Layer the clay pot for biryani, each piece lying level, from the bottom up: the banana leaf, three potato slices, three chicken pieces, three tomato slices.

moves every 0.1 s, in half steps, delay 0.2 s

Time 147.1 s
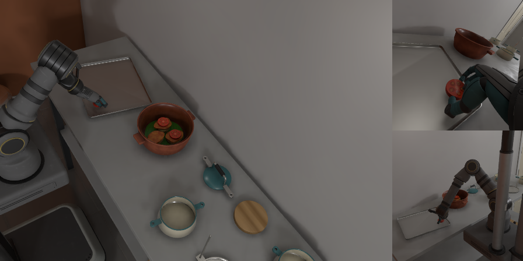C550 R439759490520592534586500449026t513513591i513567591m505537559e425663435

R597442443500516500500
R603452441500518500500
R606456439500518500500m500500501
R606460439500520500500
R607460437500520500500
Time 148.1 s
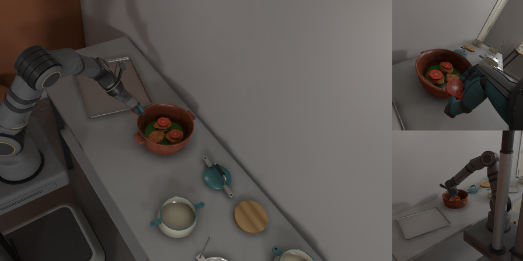C550 R484740464528592527569500428026t513513590i513567591m505537561e423652412

R569502458
R546510472500504500500
R525508487
hold
hold
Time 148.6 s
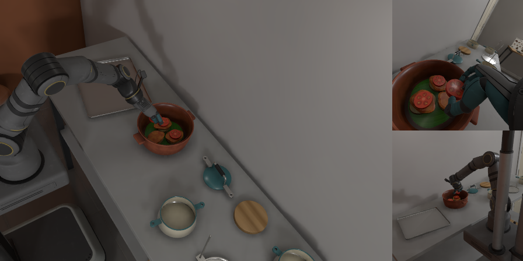C550 R496741457530592525565500424026t513513590i513567591m505537561e427654410

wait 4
R500500500
hold
hold
R501522494
R503546488
R505574484e539530501
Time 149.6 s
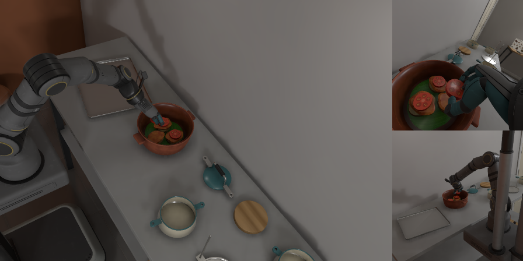C550 R496741457530592525565500424026t513513590i513567591m505537561e427655410

R505584484
R505580489
R501566494
R502546497
R501530498
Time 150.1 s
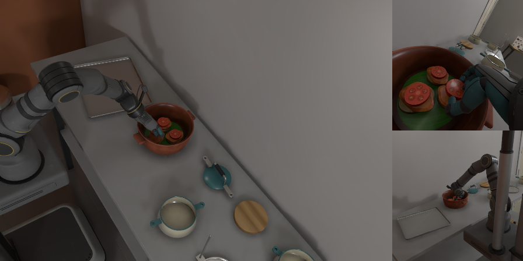C550 R497758454530592525565500424026t513513590i513567591m505537561e436662412

R501516498
hold
hold
hold
hold
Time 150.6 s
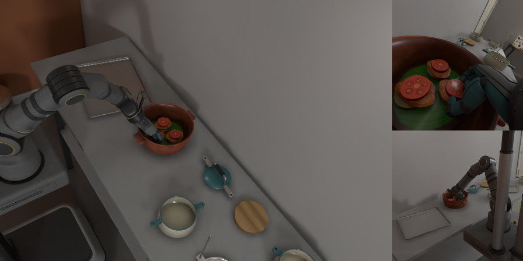C550 R497762454530592525565500424027t513512591i513567592m505537561e438664413

Rt500499501i500501501
Rt500496502i500503502m500500501
Rt499495502i499505502
Rt499495501
hold
Ri500501500
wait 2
R500480500t500496506i500505506
R500458500t500492511i500509511
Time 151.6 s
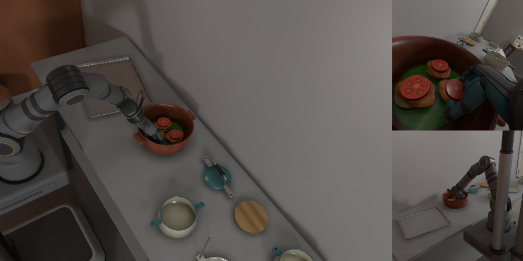C550 R497762454530592525565500424035t512507592i512572594m505537562e438664413

R497426501500502500500t501493510
R494404499500504500500
R488390500501508498500
R482386498501510498500t500499500
R479386499502512497500
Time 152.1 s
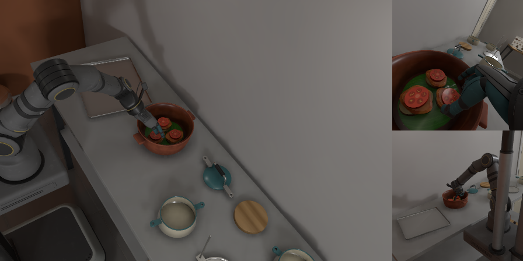C550 R496746454531592525564500423047t513499603i512581604m505537562e429656410

R479390499504514498500
R481408500502512497500t500499500
R484432499501508498500
R490462501500504500500
hold
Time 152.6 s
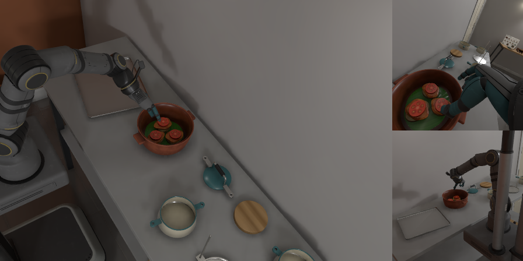C550 R492724454535591524557500418048t513498603i512581604m505537562e415648408

R500496500
hold
hold
hold
hold
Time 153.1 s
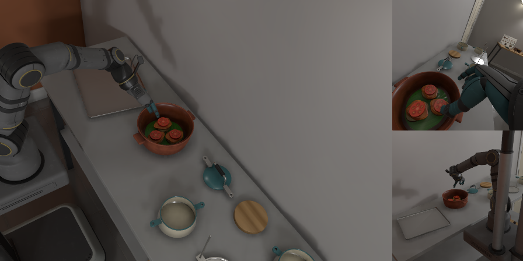C550 R491722454535591524556500417048t513498603i512581604m505537562e414647408

hold
R503500499
hold
hold
hold
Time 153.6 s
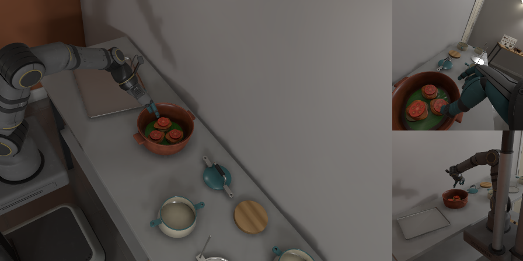C550 R491722454535591524556500417048t513498603i512581604m505537562e414647408

done
